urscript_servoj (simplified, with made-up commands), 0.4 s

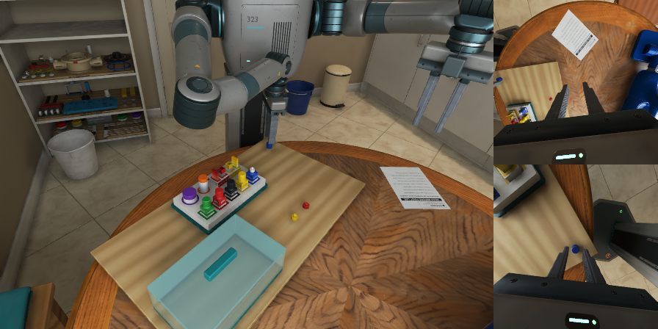R joints 78 6 -102 143 73 -92 47, 266 -2 817, 0 0 -100, -100 0 0, 35. L joints 101 44 -84 97 99 -103 4, 615 272 1055, 0 0 -100, 77 64 0, 36. Torso joints 655. Camera 1129 -252 1382, -78 15 -61, 17 99 3
right: servoj([1.3662, 0.1065, -1.7720, 2.4894, 1.2688, -1.6036, 0.8286])
right: rq_move(185)
left: servoj([1.7615, 0.7739, -1.4593, 1.6897, 1.7362, -1.7958, 0.0655])
left: rq_move(183)
set_torso([0.655])

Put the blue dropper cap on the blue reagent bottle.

right: servoj([1.3430, 0.1167, -1.8016, 2.4733, 1.2300, -1.5941, 0.8111])
